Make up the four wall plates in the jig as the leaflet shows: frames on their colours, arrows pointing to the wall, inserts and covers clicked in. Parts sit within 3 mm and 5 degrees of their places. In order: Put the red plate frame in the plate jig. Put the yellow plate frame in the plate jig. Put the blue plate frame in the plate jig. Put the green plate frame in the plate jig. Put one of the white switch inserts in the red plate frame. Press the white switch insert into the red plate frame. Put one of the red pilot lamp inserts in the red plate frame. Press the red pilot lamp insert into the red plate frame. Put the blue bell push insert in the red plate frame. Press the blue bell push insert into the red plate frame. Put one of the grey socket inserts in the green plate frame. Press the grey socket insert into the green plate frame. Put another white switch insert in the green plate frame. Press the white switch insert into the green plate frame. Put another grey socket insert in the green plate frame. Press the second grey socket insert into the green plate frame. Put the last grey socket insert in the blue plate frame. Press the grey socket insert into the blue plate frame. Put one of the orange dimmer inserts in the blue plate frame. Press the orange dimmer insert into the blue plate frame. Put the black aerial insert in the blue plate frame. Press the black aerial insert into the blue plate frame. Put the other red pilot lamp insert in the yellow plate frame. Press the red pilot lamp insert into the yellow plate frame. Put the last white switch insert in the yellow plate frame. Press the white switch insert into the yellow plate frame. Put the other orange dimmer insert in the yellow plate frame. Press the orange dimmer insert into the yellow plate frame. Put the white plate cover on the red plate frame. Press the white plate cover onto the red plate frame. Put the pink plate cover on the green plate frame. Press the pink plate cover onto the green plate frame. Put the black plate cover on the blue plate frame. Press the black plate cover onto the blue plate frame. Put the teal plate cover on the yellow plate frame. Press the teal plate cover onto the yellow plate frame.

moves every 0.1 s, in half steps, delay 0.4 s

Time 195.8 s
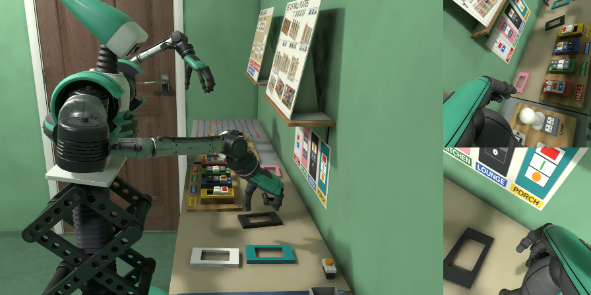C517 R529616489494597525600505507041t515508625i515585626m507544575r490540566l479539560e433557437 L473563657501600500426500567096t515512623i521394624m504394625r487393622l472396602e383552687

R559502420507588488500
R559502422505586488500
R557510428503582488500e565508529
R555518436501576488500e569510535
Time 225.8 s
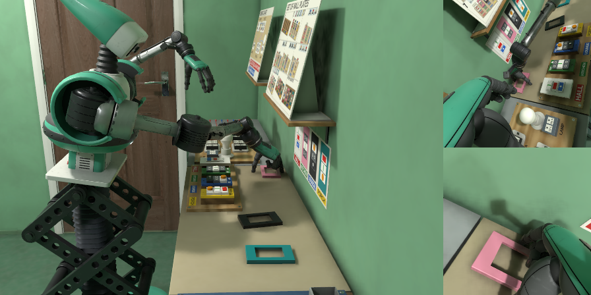C517 R545636615501598520600500498066t516491623i515601625m506544574r490540566l478539560e479577532 L473563657501600500426500567096t515512623i521394624m504394625r487393622l472396602e383552687

Rt500501499
Rt499503500
Rt499504500
Rt499505500
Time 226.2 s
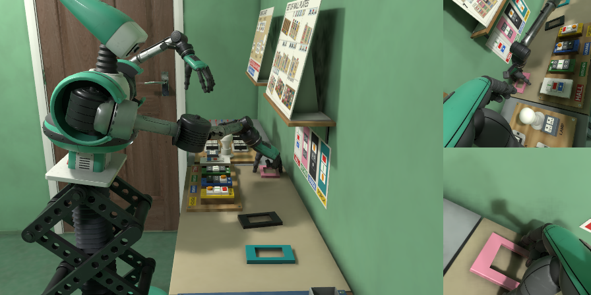C517 R545635615500598520600500498059t516497625i515599626m506544574r490540566l478539560e479576531 L473563657501600500426500567096t515512623i521394624m504394625r487393622l472396602e383552687

Rt499505500
Rt500506500
Rt500507501
Rt500508501
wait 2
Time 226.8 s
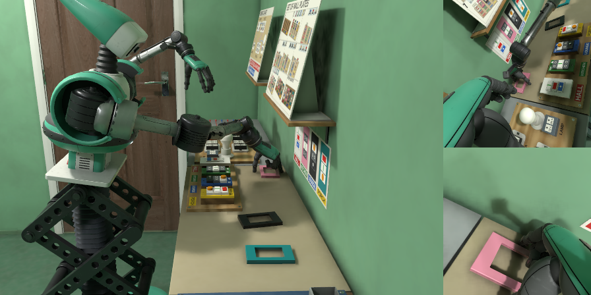C517 R545635615500598520600501498059t516498624i515601625m506544574r490540566l478539560e479576532 L473563657501600500426500567096t515512623i521394624m504394625r487393622l472396602e383552687

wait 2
Rt499506500
hold
Ri500497501m500500499l501500499
Rt500510501i500492502m501500497r500500497l501500497
hold
Rm500500497r500500497l500500497
Rm500500497r500500497l500500498
Rm500500497l500500498
Rm500500497r500500497l501501498
Rm500500497l501501498
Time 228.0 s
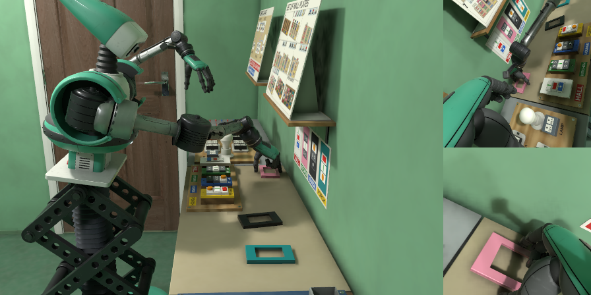C517 R545635615500598520600501498051t516503625i515596627m507544572r490540563l479539557e479576532 L473563657501600500426500567096t515512623i521394624m504394625r487393622l472396602e383552687

Rm500500497r500501498l500501498
hold
Rm500501498r500501499l500501499
Ri500497500r500501499
